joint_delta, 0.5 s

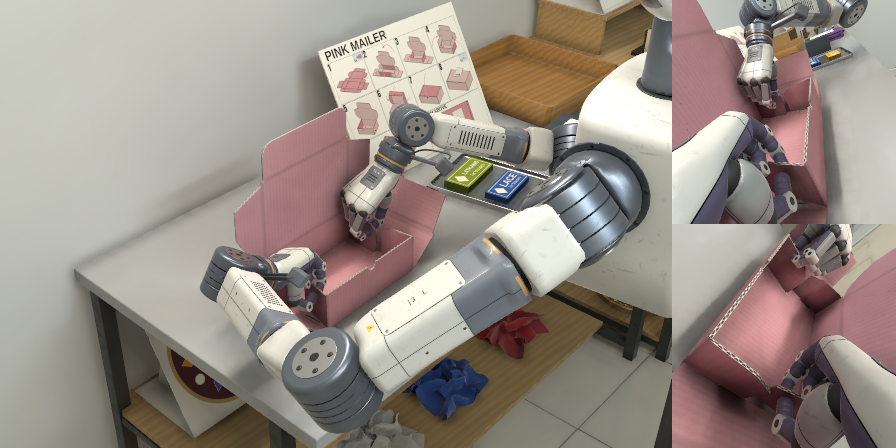R joints 39 24 -44 94 60 -73 -40, 541 -52 33, 13 -4 -99, 17 98 -2, 0, tips 16 37 106, 19 50 108, 6 46 61, -10 42 56, -22 42 51. L joints 44 49 -57 84 122 -63 -62, 492 161 45, -22 -40 -89, -25 90 -35, 0, tips 16 -36 103, 20 -53 108, 7 -44 67, -10 -42 60, -22 -40 54. Torso joints 670. Base. Camera -240 1121 967, 49 -68 -54, -81 -58 0

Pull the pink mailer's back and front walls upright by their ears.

R494497495486502505490501t504519489i503483487m500498502r500499501l500500500 L490481496476494507486500t503490497i503516488m500500499r500499498l500499499 T498 B500500500
